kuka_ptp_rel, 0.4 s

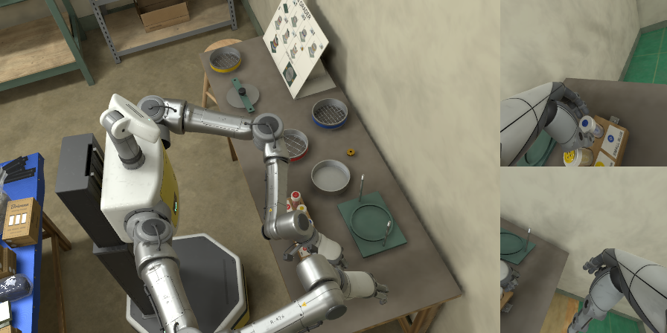R joints 74 93 -58 90 -88 67 -162, 622 -451 302, 0 0 -100, 100 0 0, 104, tips 9 -10 133, 25 112 135, 7 113 135, -11 113 131. L joints 88 4 -81 86 48 -75 83, 586 -279 100, 0 1 -100, -91 41 0, 37, tips 14 -24 134, 26 -77 135, 7 -78 135, -11 -45 65. Torso joints 650. Base. Camera 428 -920 1597, -2 58 -81, 99 -10 -10

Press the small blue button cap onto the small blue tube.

R: PTP_REL {A1 0.11, A2 0.01, A3 0.05, A4 -0.07, A5 0.05, A6 0.15, A7 -0.06}
L: PTP_REL {A1 4.05, A2 1.22, A3 4.32, A4 2.98, A5 4.05, A6 -4.39, A7 -0.41}
L: GRIP(59.2)
L: SET_thumb({thumb_x -1.4, thumb_y 8.0, thumb_z 0.0})
L: SET_index({index_x -0.2, index_y -8.0, index_z 0.0})
L: SET_middle({middle_x 0.0, middle_y -7.7, middle_z 0.1})
L: SET_ring({ring_x 0.0, ring_y 1.3, ring_z 5.0})
SET_torso({t1 -1.2})
